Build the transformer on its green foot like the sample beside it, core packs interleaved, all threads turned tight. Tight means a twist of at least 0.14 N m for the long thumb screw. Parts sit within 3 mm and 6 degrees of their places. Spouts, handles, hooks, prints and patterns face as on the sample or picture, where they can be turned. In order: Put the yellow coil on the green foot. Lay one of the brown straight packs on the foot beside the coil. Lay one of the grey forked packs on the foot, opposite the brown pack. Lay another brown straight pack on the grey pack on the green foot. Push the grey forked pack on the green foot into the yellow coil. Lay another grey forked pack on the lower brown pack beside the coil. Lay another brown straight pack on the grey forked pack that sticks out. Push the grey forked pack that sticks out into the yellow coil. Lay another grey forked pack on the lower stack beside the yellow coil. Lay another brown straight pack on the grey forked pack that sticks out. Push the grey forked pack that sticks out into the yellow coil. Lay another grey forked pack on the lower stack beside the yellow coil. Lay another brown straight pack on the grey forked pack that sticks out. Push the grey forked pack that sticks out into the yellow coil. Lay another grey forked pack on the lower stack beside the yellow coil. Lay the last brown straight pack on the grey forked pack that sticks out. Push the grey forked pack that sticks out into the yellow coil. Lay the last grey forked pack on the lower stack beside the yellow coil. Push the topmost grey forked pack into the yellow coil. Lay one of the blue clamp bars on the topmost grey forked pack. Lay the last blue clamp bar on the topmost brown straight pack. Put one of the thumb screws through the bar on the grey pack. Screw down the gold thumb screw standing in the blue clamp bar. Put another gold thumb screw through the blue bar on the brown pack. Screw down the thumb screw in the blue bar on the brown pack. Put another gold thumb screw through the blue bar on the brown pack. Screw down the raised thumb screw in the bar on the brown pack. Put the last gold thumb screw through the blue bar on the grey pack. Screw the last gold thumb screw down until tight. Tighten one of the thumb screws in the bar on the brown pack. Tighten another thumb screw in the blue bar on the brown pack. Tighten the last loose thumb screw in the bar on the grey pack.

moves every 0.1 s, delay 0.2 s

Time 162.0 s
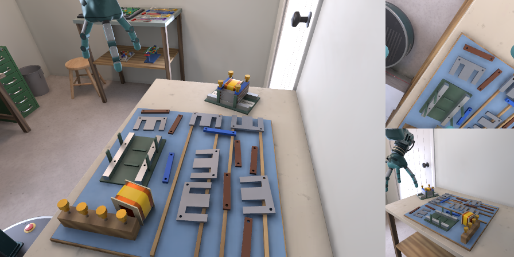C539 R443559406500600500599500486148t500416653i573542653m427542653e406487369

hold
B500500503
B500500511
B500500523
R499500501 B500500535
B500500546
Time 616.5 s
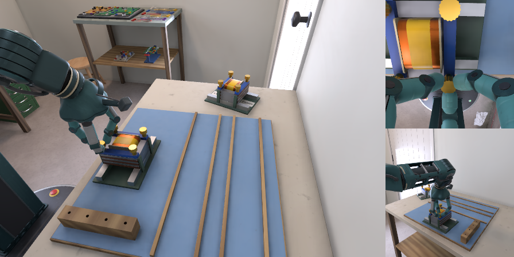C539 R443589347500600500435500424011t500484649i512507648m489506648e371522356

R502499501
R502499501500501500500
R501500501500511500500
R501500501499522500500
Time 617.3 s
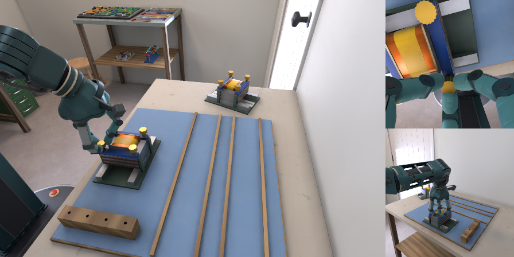C539 R443589347499600500418499443011t500484649i512507648m489506648e367524358

R502500499500531500500
R501500499500526500500
R502500500499516500500
R503500500499507499500t500523486i474485479m526486480
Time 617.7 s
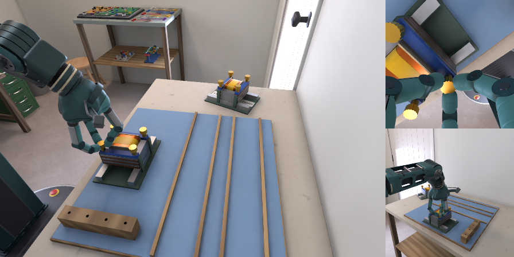C539 R443589347499600501401499490011t500484649i511506648m489506648e363526361

hold
hold
Rt500518490i480488485m520489486
Rt500506497i493496496m507496496
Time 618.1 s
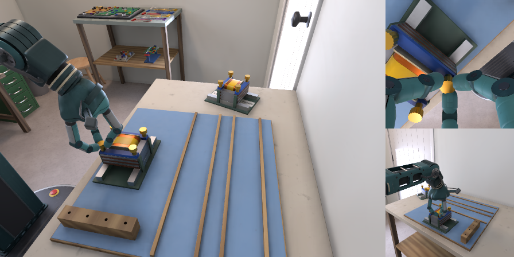C539 R443589347500600500400500499011t500483649i511506648m490506648e362527363

Rt500499500i500500501m500500501
Rt500499500i501500500m499500500
Rt500499500
hold
hold
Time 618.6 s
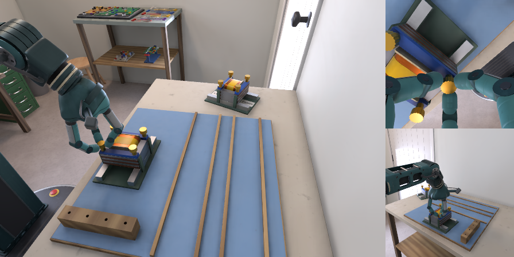C539 R444589347500600500400500500015t500482649i513507649m487508649e362526363

Rt500498500i500500499m500500499
Ri501501499
Rt500499500m500500499
Rm500500499
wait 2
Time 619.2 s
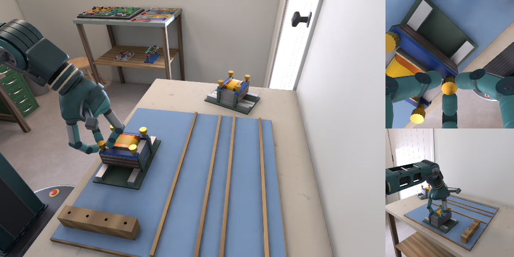C539 R444589347500600500400500500018t500480649i514508648m486508649e362526363

R499498500
R499495500500500501500t500495503i507504504m493504504
R500490500500498501500t500497502i504502503m497502503
R501486500500493500500t500502500i497498500m503498500
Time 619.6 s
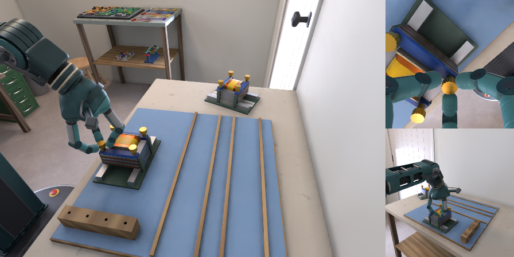C539 R444588347500600500400500500019t500480649i515508648m485508648e362526363

R500489502500480500500t500510496i488493494m512493494
R501493503500467501500t500498502i503502502m497502502
R502496503500459501500t500494503
R504497503500456500500
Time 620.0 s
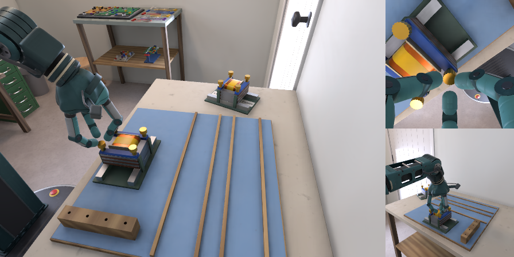C539 R444584348500600500402499481012t500483649i511507648m489507648e362526362

R506498503499455500500
R509497503498455499500
R511497502498456498500
R512498502498456498500
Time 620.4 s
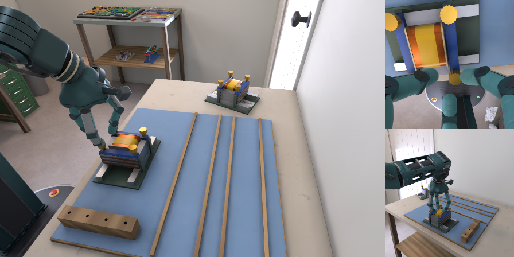C539 R446583349500600498432498427031t500476653i520512652m480512653e369523358

R513498502497455497500
R513498503496455497500
R513498503495455497500
R512498503495456498500
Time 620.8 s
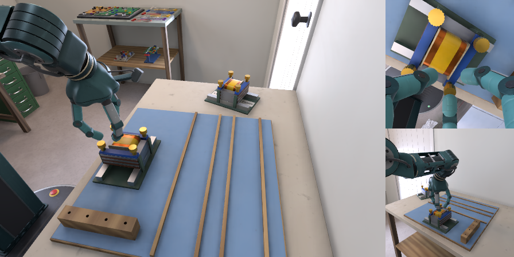C539 R451582350506600495488496401031t500475653i521512652m480512653e381516355

R509498503495456498500
R506498504495455498500
R502498505495455499500
R500498505494455499500
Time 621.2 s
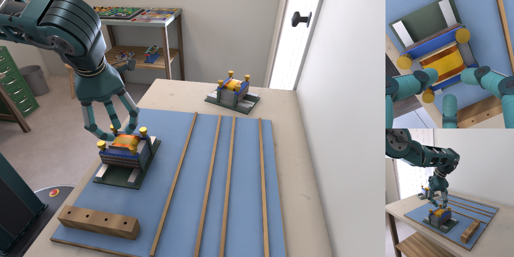C539 R455581351512599494542490410031t500475653i521512652m480512653e393506354

R498498505494456499500
R499499505495456499500
R501499505495456500500
R503499504495455500500
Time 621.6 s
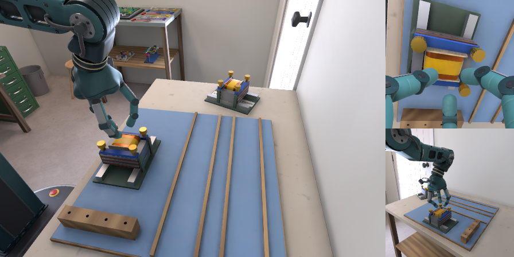C539 R455580353518598496590482461031t500475653i521512652m480512653e398502358

R505499504495455500500
R505499504495455500500
R503499505495456500500
R499500505496456500500
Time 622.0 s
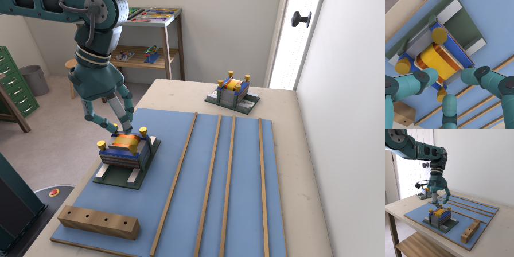C539 R457580355519598501595482524031t500475653i521512652m480512653e400502363

R495500505496455501500
R493500505496455502500
R492500505497455502500
R491500505498455503500
